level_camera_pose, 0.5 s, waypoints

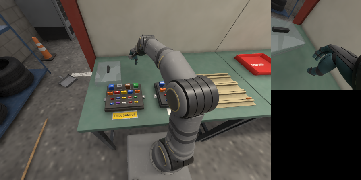R -8 393 554, -3 99 12, -39 -12 91, 34, tips 12 16 105, 21 63 105, 5 63 105. Base. Camera 505, 0 78 62, 100 0 0
R498598388497599512461488591034t500500500i500500500m500500500 B500500500

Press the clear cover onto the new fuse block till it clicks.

R474598387493599515414486549035
